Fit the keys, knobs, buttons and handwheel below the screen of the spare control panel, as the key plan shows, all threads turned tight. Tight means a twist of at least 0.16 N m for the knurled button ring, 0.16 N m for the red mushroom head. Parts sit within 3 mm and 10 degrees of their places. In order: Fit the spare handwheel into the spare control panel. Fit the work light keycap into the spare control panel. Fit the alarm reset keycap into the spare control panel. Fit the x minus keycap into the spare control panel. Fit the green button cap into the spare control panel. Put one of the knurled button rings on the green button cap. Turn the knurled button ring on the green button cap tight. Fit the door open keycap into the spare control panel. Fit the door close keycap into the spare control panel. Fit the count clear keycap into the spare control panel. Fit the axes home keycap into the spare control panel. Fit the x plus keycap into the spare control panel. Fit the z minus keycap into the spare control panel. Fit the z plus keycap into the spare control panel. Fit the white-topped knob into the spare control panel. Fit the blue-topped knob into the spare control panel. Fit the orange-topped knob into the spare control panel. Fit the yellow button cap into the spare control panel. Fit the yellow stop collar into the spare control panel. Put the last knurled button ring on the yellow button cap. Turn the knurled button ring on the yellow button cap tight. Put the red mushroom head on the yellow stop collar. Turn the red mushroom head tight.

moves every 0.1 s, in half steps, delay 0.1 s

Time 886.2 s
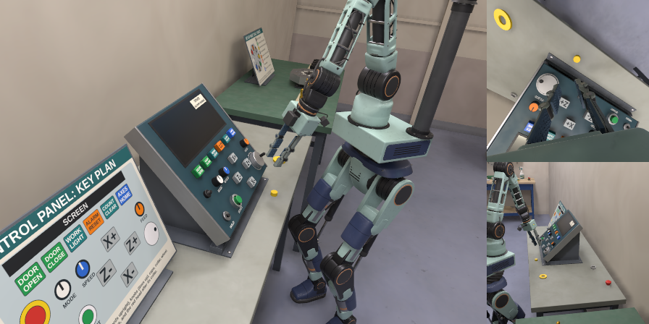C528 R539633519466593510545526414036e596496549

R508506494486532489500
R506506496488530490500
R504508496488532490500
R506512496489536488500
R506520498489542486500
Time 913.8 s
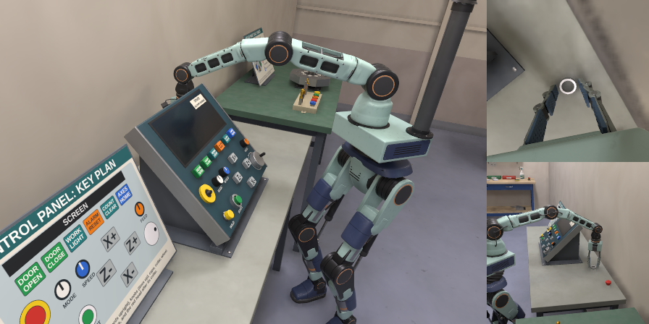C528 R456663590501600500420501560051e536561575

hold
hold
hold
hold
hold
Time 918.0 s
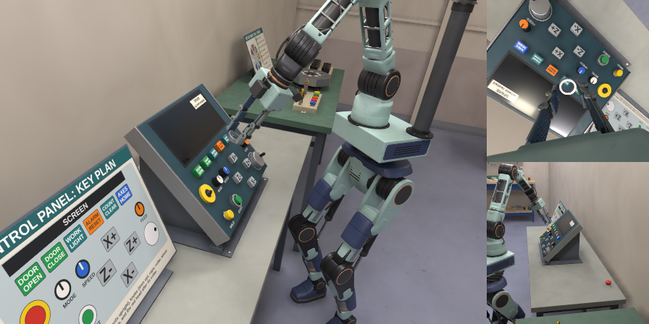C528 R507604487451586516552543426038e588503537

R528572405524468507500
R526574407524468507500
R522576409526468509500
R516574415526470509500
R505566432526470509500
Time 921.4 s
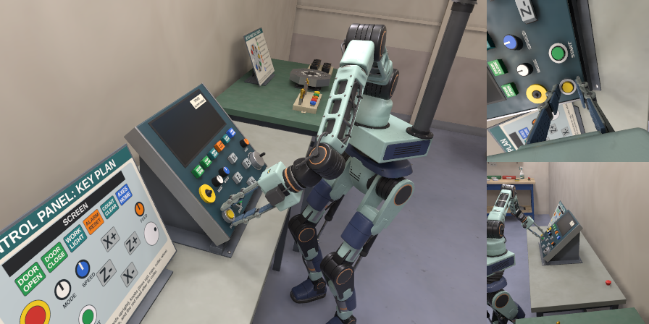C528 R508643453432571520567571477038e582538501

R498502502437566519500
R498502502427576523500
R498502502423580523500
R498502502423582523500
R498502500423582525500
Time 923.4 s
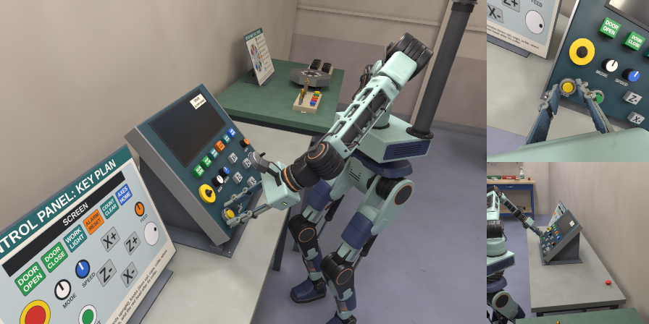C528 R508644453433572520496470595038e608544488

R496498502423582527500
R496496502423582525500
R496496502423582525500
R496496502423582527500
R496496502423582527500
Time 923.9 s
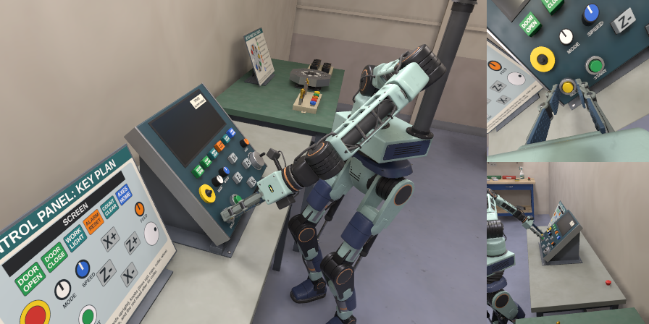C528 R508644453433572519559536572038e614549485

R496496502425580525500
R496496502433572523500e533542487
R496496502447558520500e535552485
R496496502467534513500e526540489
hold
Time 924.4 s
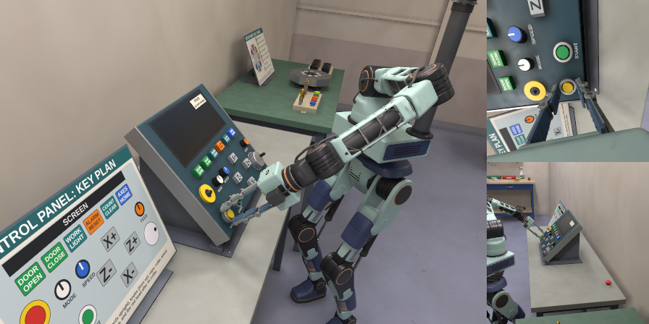C528 R508644453433572520570570486038e623559482

hold
hold
R500500500500500500500
hold
hold
hold
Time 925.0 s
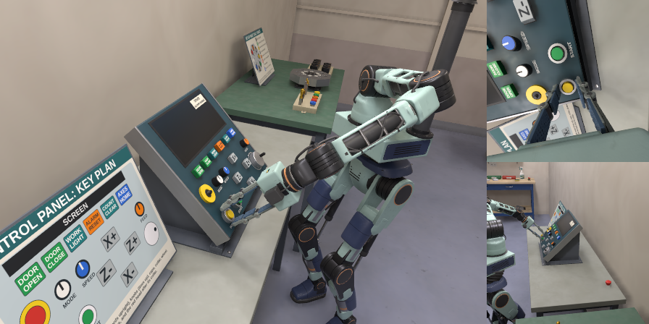C528 R508644453433571520568570479038e624561481

R500500500500500500500
hold
hold
hold
R500500500500500500513
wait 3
R500500500506494500500
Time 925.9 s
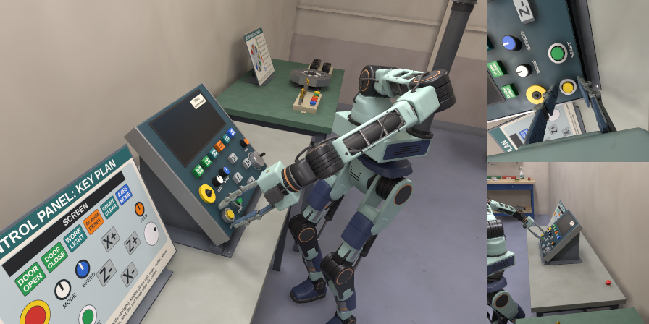C528 R508644453433571520568570479051e624561481

R500498500526474495500
R502498502547452486500
R500498502563434481500
R498500502573424477500
R500500498577420477500
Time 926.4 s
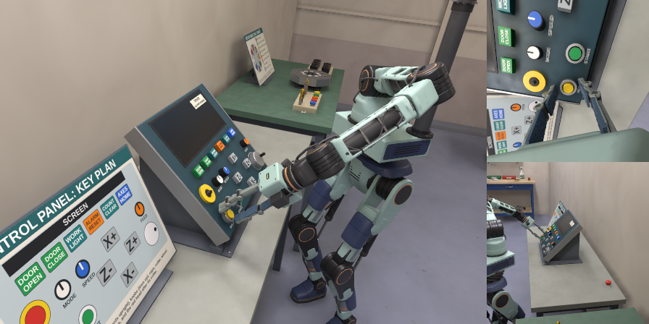C528 R508644453432571520572560534051e622557482

R500500498577420477500
R500500500579420475500
R498500500579420475500
R498500500577420475500
R500502500577420475500
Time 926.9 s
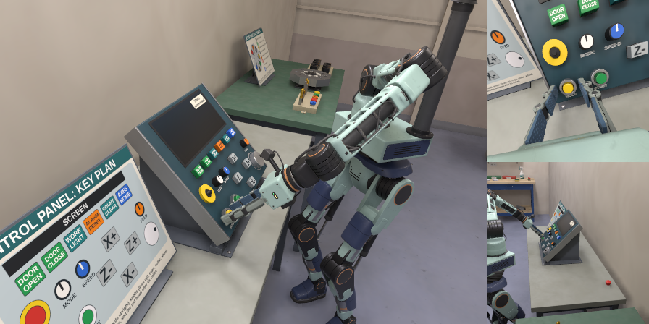C528 R507644453432571520516487598051e613548486

R500500500577420477500
R500500500577418477500
R500502500577420475500
R500500500577422475500
R500500500577420477500
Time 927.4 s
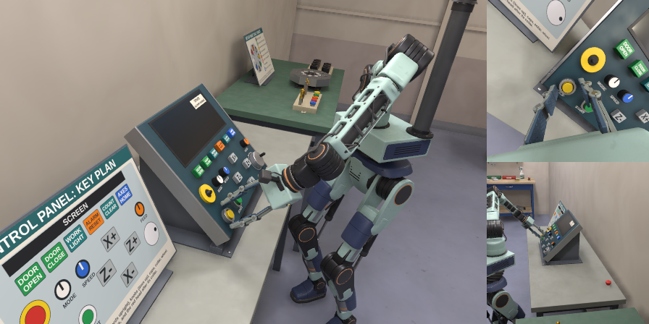C528 R507644453432571520450436558051e606543489

R500500500577418477500
R500502500577420477500
R500502500579420475500
R500500500577420475500
R500500500577420477500
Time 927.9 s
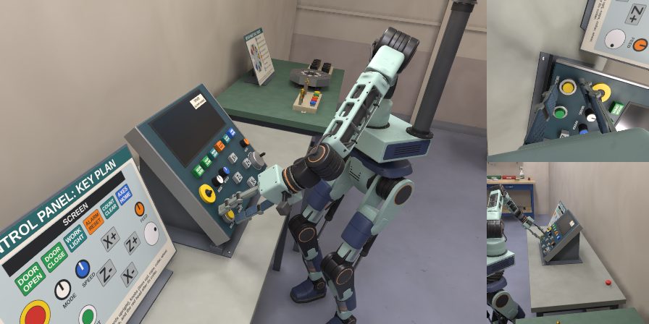C528 R507644453432571520431449448051e596539494

R500500500577420477500
R500500500577420477500
R500500500579420475500
R500502500579420475500
R500500500577420477500
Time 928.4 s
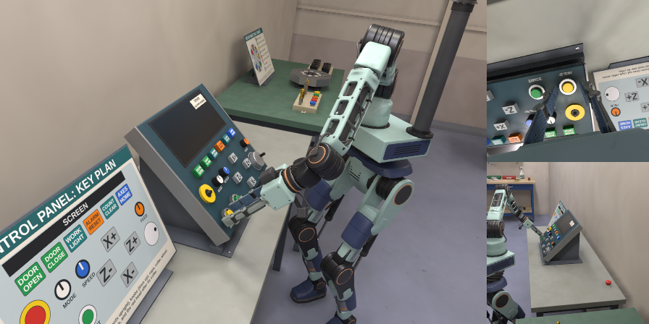C528 R507644453432571521490519402051e589539497

R500500502577418477500
R500500502577418475500
R498500500577420475500
R498500500577420477500
R500500500575422477500
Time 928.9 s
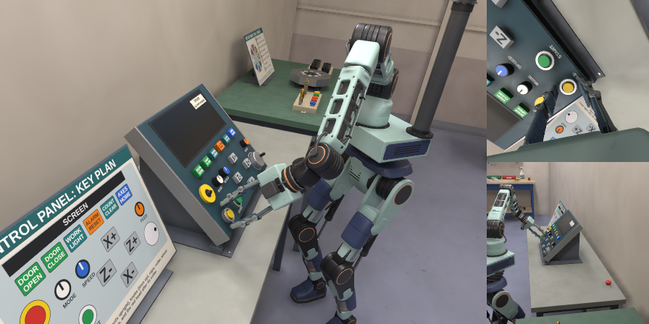C528 R507643453432571520560569459051e584538500

R500500502567430479500
R500500500551446484478
R500500500528470491500
hold
hold
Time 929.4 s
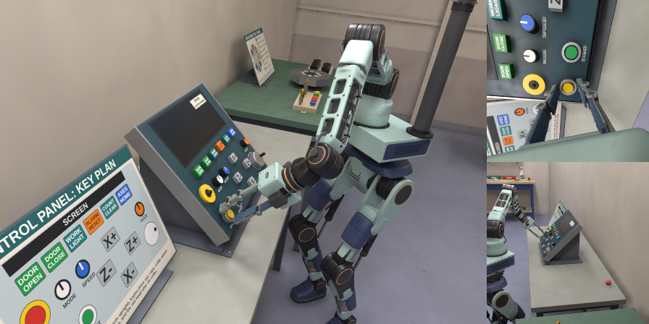C528 R507644453432571520574566514039e581538502

hold
hold
hold
hold
R500500498478524507500
R500500500453548514500
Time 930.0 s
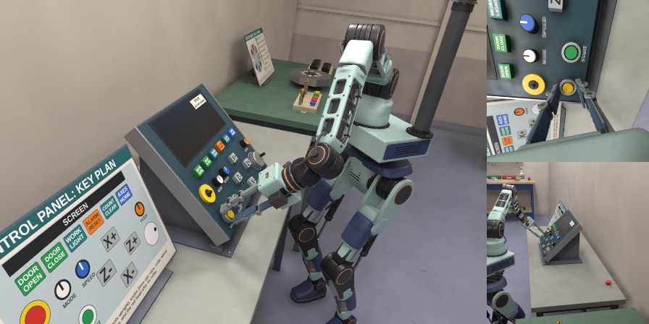C528 R507644453432571520574567511038e581538502

R500500500437566519500
R500500500427576523500
R500500500423582525500
R500500500423582525500
R500500500423582525500
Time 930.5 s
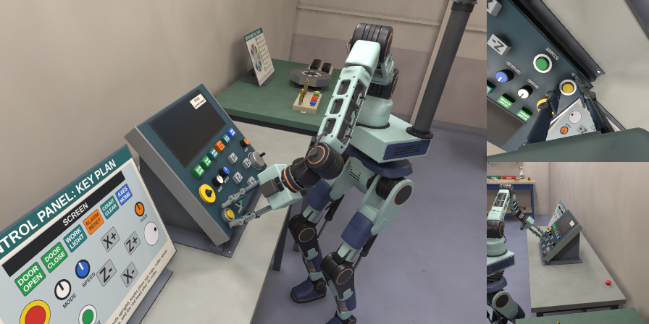C528 R508644453433571520531552421038e586538499

R500500500423582525500
R500498500423582525500
R500498500421582525500
R500498500423582525500
R498498500423584525500
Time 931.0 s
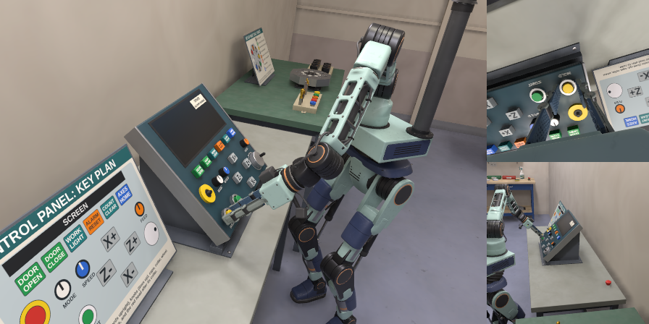C528 R508644453433571519463490408038e591538497

R500498500421584525500
R500498500421582525500
R500498500423582525500
R500498502423582525500
R500498502423582525500
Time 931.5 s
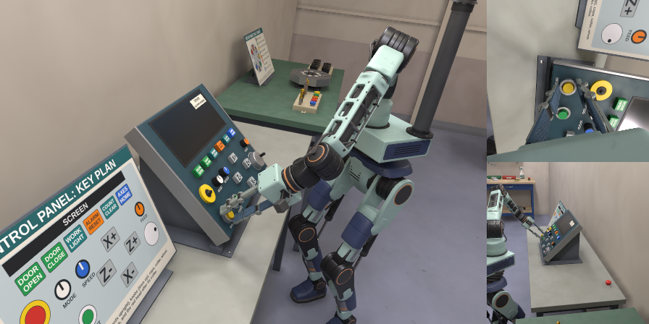C528 R507644453432571520426433488038e598540493

R500498502423582525500
R500498502421584525500
R500498502421582525500e539520482
R500498502423582525500
R500498502423580525500
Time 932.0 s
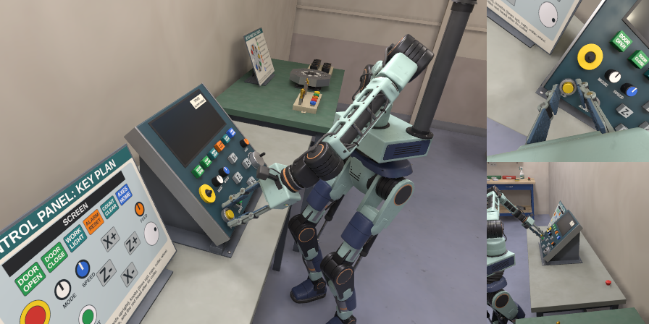C528 R507644453433571520470450581038e606543489

R502498502423580525500
R502498500423582525500
R502498500423582525500
R502498500423582525500
R502498500423580525500
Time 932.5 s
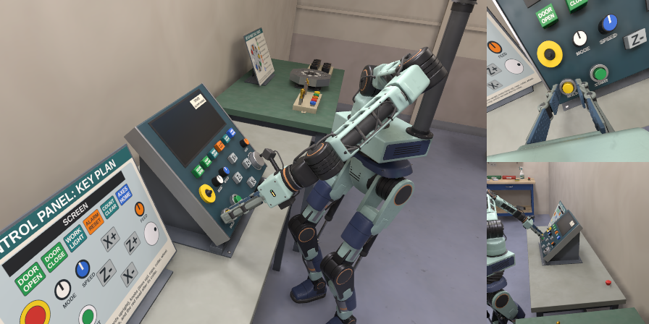C528 R507644453433571519546520586038e615550485

R502498500423580525500
R502498500423582525500
R502498500423582525500
R502498500433572521500
R500496500445558518500e528544491
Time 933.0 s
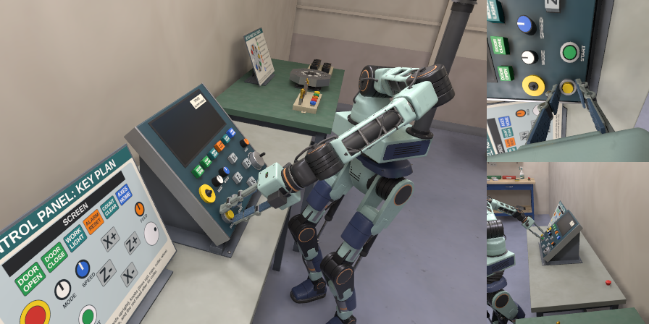C528 R507645453433571520573569501038e622558482

R500496498470532511500
R500496498490510506500
hold
hold
R500496498502498502513
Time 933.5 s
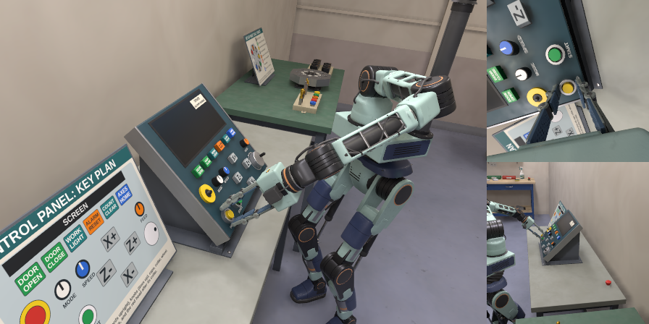C528 R507645453433571520566570472038e626564481

hold
hold
R502502502500500500500
R500502502504496498500
R500502502522478493500
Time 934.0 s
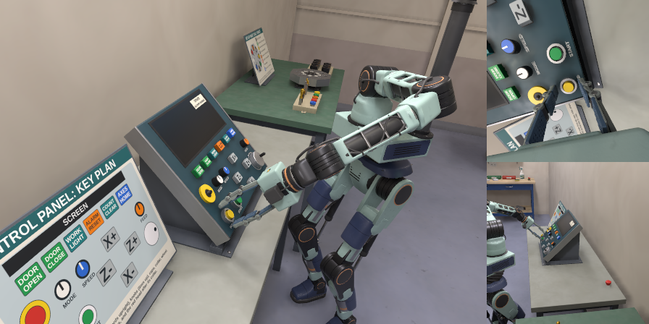C528 R507644453432571520566571474051e626564481

R500502502543458488500
R500500500559438482500
R500500500569428479500
R500500500575424477500
R498500500575424477500
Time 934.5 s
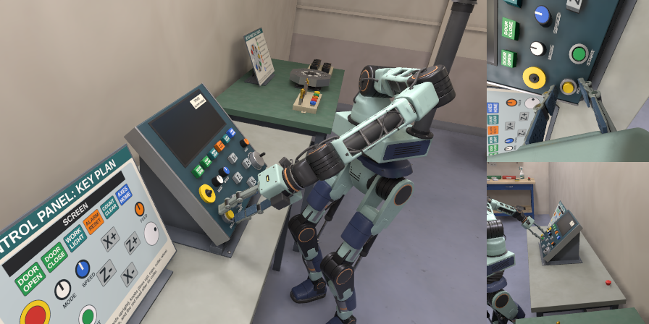C528 R507644453432571520569552551051e621557482

R500500498575422477500
R500500500575424477500
R500500500575424477500
R500500500573424477500
R500500500573424477500
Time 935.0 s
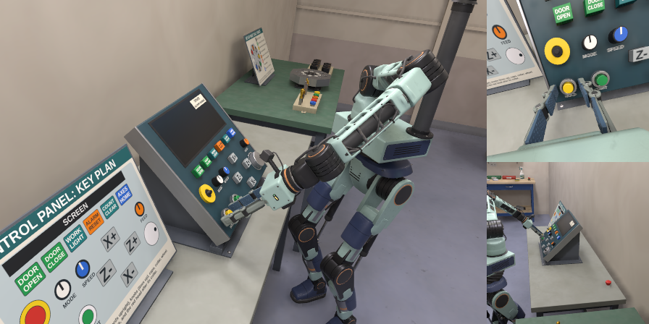C528 R507644453432570520520492598051e616551485

R500502500575422477500
R498502500575424477500
R500500500575424477500
R500500500575422477500
R500500500575424477500
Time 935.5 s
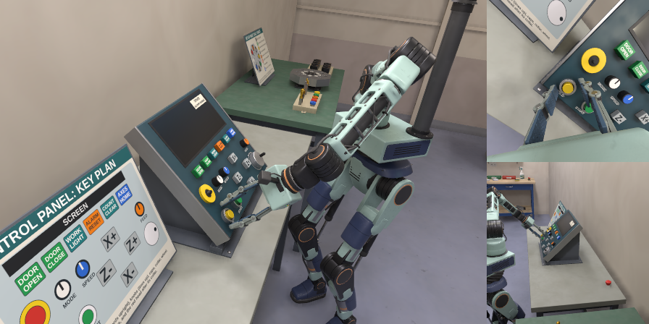C528 R507644453432571520450435557051e608545488

R500502500575424477500
R500502500573424477500
R500500502575422477500
R500500502575422477500
R500500500575424477500
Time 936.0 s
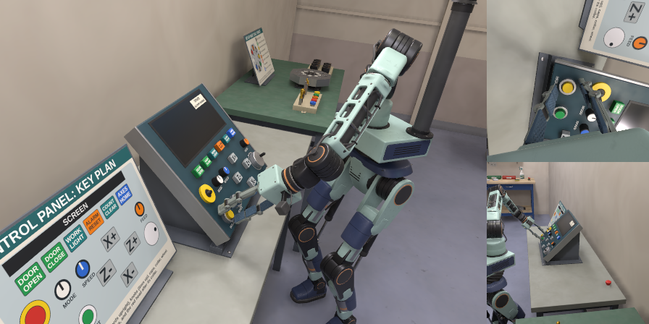C528 R507644453432571520429443460051e600541492

R500500500573424477500
R500500500573424477500
R500502502575422477500
R500502498575422477500
R500500500573424477500
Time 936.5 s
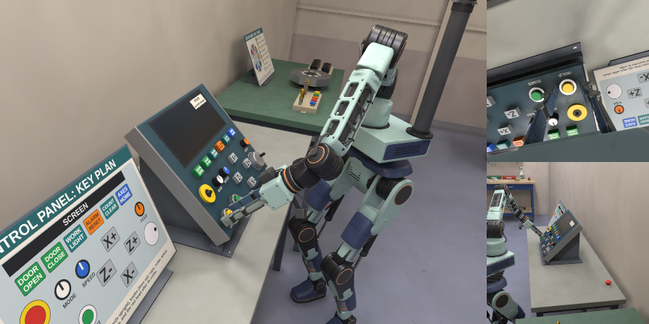C528 R507644453432571520478506403051e592539496

R500500500575422477500
R500500502575422477500
R500500500573424479500
R498498500573424479500
R500500500565432481500
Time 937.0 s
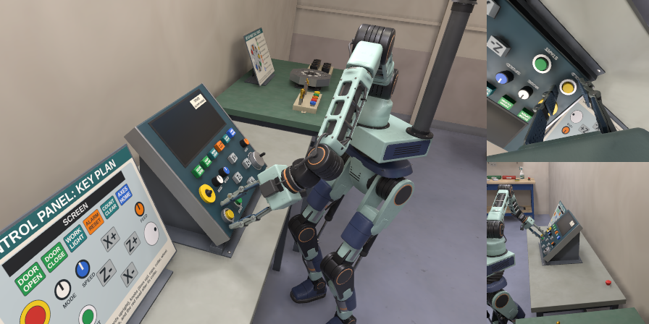C528 R507644453432570520548564440051e586539499

R500500500553444482478
R500500500530470489500
R498500500510490496500
hold
hold
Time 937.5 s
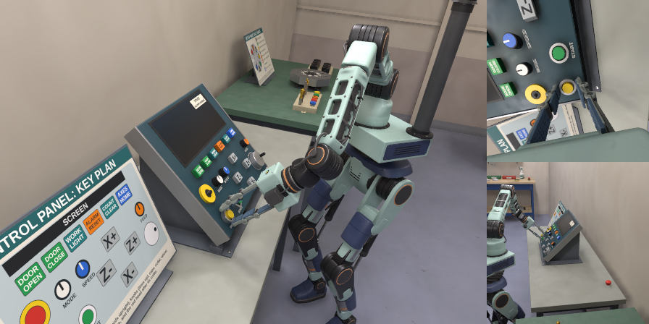C528 R507644453432571520569570482038e583539500

hold
hold
hold
R500500500478522507500
R500500500455546514500
R500500500439562520500
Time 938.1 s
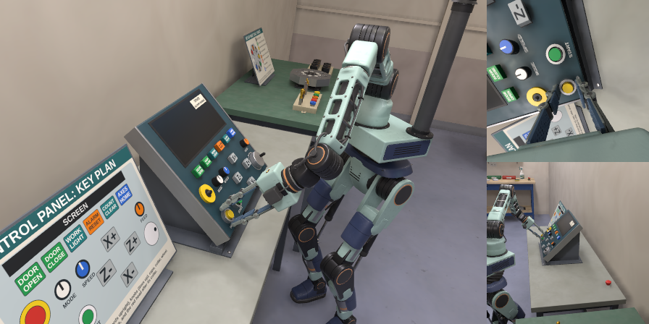C528 R507644453432571520563570466038e584538500

R500500500431572521500
R500500500427578523500
R500500500427578523500e527504483
R500500500425578523500
R500500500427578523500
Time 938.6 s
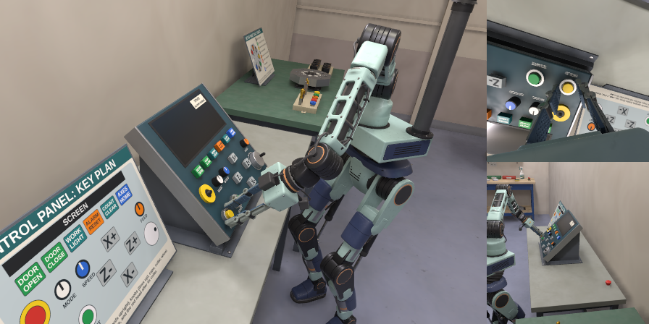C528 R507644453432571519496523403038e590538497

R500500500427578523500
R500500500427578523500
R500500500427578523500
R500500500425578523500
R500500500425578523500
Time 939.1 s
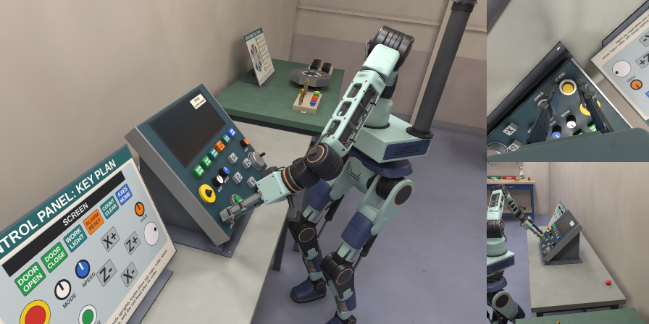C528 R507644453432571519435455439038e597540493

R500500500425580523500
R500500500425580523500
R500498500425578523500
R500498500427576523500
R500498500425578523500
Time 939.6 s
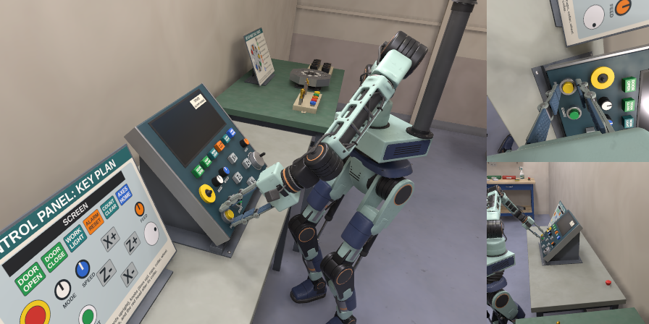C528 R507644453432571520437431535038e604543490

R500498500425578523500
R500498500427578523500
R500498500427578523500
R500498500425578525500
R500498500427578525500
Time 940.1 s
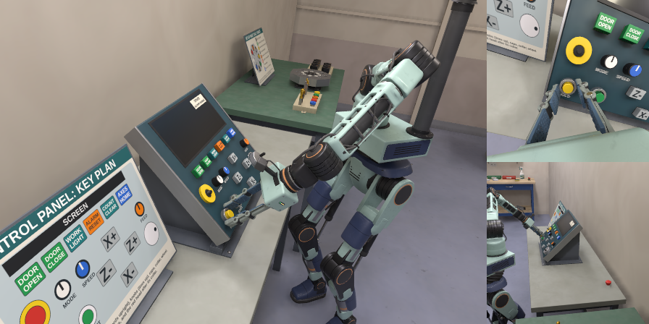C528 R507644453433571520493468594038e610546487

R500498500425578525500
R500498500425578525500
R500498500427578523500
R500498500435568521500
R500498500447556518500
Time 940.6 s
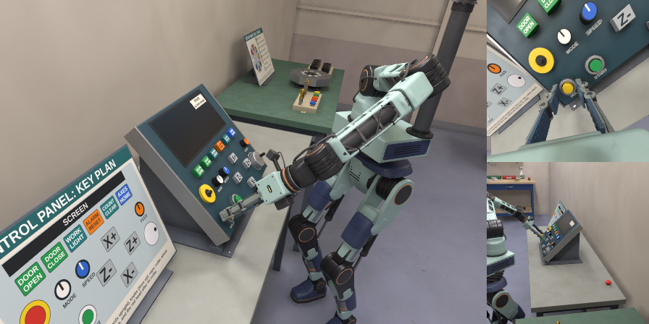C528 R507645453433571520560537571038e618553484

R500498500457546514500
R500498500463538513500
R500498500465536513500
R502498500468534511500
R502498498480522507500
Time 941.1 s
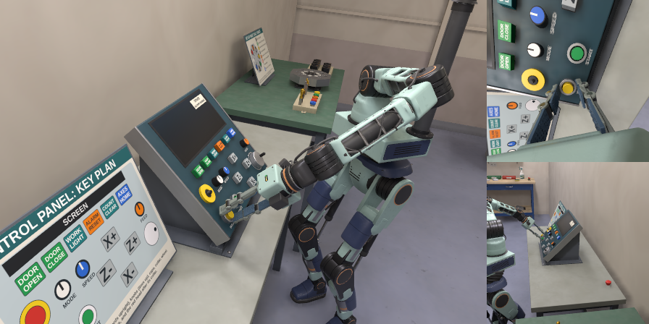C528 R507645453432571520574563525038e622558482

R500498498492508504500
hold
hold
R500498498498500502510
hold
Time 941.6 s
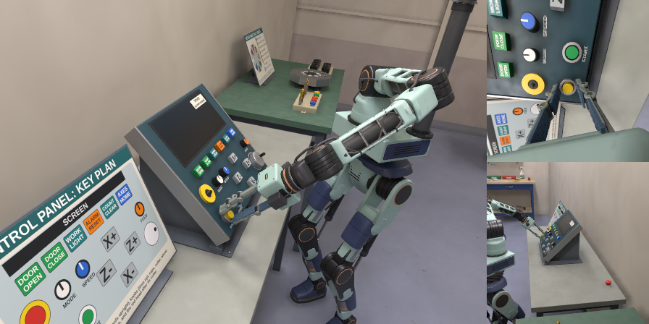C528 R507645453432571520574566516038e623560482

hold
hold
R508494500
R520480497
R524462501502498498500
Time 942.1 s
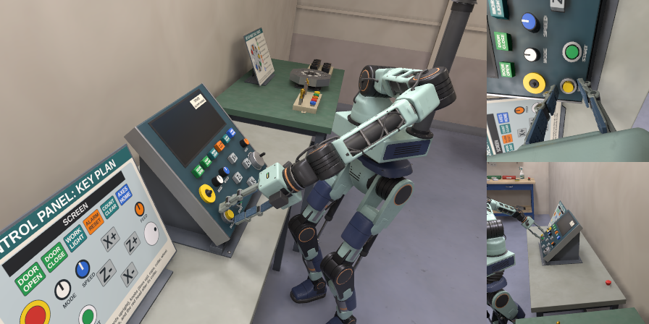C528 R509642453432571519573566516048e625558482

R519448517504496494500
R506432540506494490503
R495416562506492490500
R485408573506492490500
R479408579506492490500
